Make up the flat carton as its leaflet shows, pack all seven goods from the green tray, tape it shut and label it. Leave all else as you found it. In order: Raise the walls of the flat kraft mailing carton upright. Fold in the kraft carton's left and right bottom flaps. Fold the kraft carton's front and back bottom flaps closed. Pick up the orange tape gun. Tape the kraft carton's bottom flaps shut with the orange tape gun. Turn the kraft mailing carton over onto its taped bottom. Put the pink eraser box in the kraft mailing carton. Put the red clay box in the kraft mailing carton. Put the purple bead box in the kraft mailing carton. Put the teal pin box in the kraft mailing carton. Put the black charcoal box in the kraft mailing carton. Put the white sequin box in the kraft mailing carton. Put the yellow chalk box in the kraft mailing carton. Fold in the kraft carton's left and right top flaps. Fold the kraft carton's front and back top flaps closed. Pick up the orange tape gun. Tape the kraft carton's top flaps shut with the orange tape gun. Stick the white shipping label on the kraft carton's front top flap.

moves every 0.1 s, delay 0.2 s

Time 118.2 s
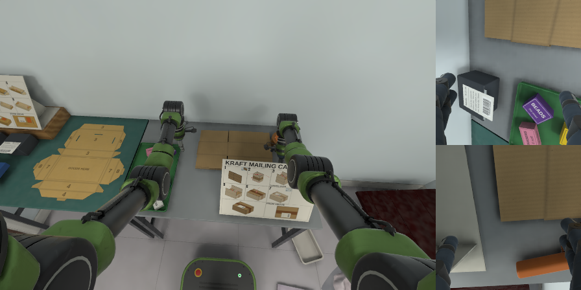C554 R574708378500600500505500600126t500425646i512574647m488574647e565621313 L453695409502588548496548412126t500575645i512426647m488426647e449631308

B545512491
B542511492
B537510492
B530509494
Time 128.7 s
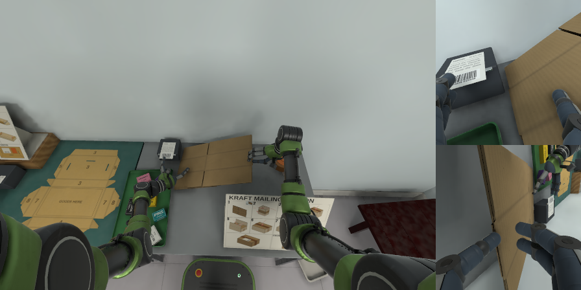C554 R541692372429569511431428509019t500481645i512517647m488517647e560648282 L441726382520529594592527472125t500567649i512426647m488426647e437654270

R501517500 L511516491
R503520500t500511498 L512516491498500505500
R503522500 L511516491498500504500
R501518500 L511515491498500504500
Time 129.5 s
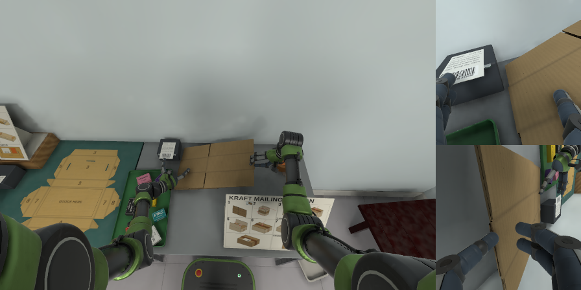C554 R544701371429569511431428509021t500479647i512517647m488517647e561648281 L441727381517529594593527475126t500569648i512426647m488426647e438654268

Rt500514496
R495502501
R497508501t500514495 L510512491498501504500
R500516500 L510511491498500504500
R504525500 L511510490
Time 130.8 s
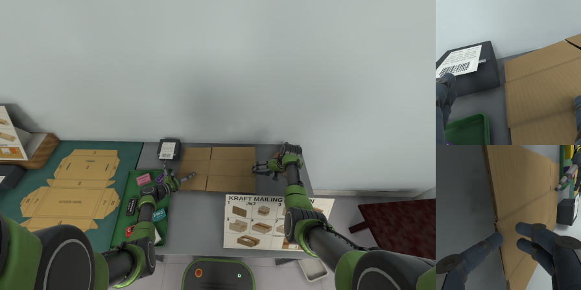C554 R550723370428569510432427509015t500485644i512517647m488517647e563646284 L444729379511530595594527480126t500591636i512426647m488426647e440655263

R500524500 L505509493500499504500t500501500
R499518500t500504499 L504508494t500498501
R500512500t500504499 L503507496500499503500t500496502
R503507499t500503499 Lt500495503
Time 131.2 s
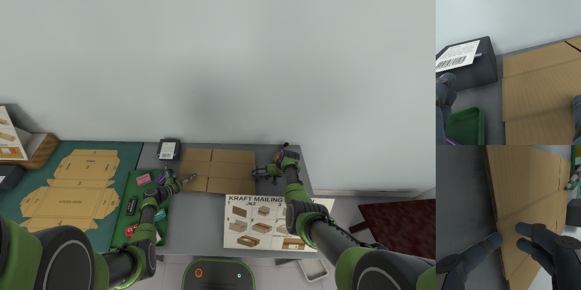C554 R551733370428568510432427509015t500485645i512517647m488517647e565643290 L446732377509531595594528482126t500588639i512426647m488426647e441655262

R507502499t500503499 L500504498t500494504
R509495499 Lt500492504
R508491498t500498501 Lt500491504
R505492498t500495501 Lt500489505
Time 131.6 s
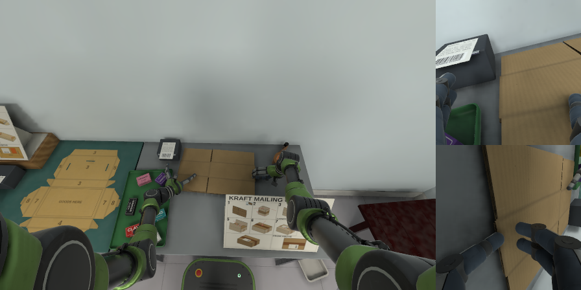C554 R553735370428568510432427509013t500487644i512517647m488517647e566642292 L446732377509531595594528482126t500585641i512426647m488426647e442655262

Lt500491504
Lt500491504
Lt500493503
Lt500494503
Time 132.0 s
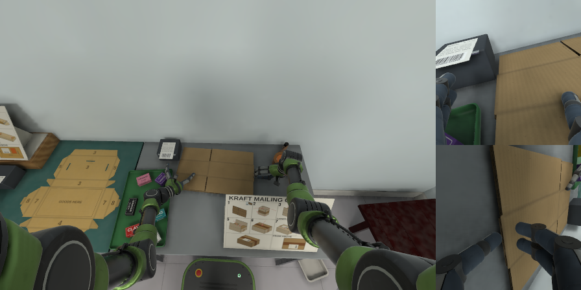C554 R554733370428568510432427509018t500483645i512517647m488517647e566643290 L446733377509531595594528482126t500577644i512426647m488426647e441655262

Lt500495502
hold
hold
R500499499
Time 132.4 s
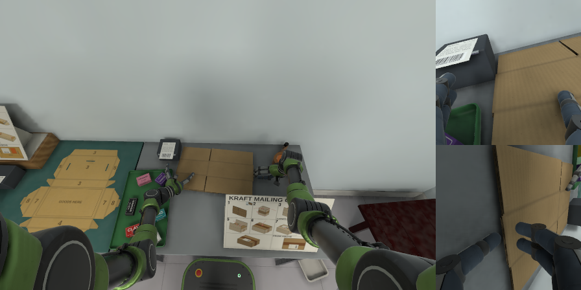C554 R554733370428568510432427509018t500482645i512517647m488517647e566643290 L446733377509531595594529482126t500573646i512426647m488426647e441655262

Lt500498501
R500499498
Lt500499500
hold
Lt500499500
hold
R495497500499502497500 Lt500500501
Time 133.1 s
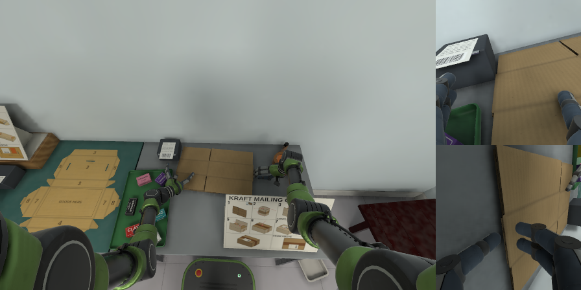C554 R554733370428568510432427509018t500482645i512517647m488517647e566643290 L446733377508531595594529482126t500574646i512426647m488426647e441655262

R488494501498505491500
R477493503498504486500
R466495504497500484500
R464501504498496484500 Lt500500499
R469506504498494486500 Lt500501499
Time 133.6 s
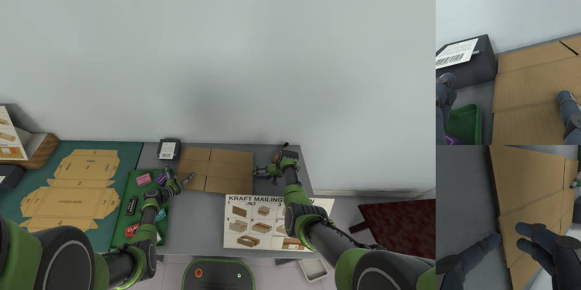C554 R550731370435575512426434513018t500482645i512517647m488517647e561645287 L446732377508531595594529482126t500574647i512426647m488426647e441655262

R480509502499494490500
R490509500 L500502499
R498506499 L502502498
R505503499 L506502497
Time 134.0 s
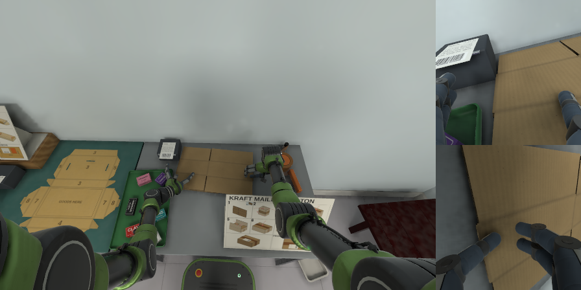C554 R541734371446584506416446509018t500482645i512517647m488517647e556644290 L446733377508531595594529482126t500575646i512426647m488426647e442655262

R511502499500499500500t500498501 L512502496500500502500t500501499
R518502498t500497502 L518502495
R525501498500498500500t500495502 L525502493500501501500t500504498
R531501497500497500500 L531502490500502501500t500505498
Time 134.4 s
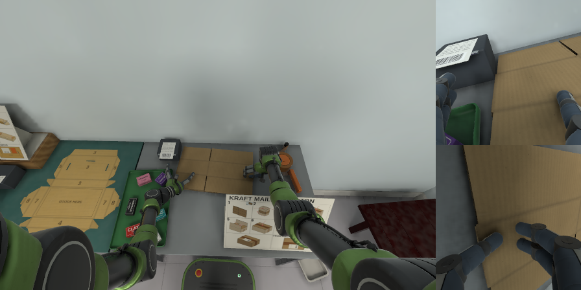C554 R542734371447585506416447508016t500485644i512517647m488517647e556643290 L447733377508531595594529483126t500572647i512426647m488426647e442656262

R535501496500497500500t500493502 L535501489t500506498
R537501496500497500500 L537501488500502502500t500507497
R538501496500497500500t500492503 L538501488500502502500t500508497
R538501496500497500500 L538502489500503501500
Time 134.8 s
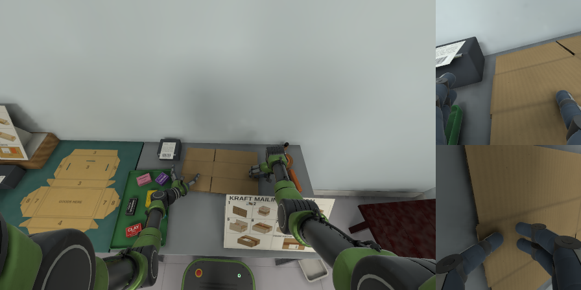C554 R550734371447585504415447506015t500485644i512517647m488517647e560643291 L456733375509531595594529481126t500571647i512426647m488426647e444656258

R535502497499497500500t500491503 L536502489t500508497
R532502497499497500500 L532502490500502501500
R526502497 L527503492
R520502497500498500500t500491502 L521503493t500507497
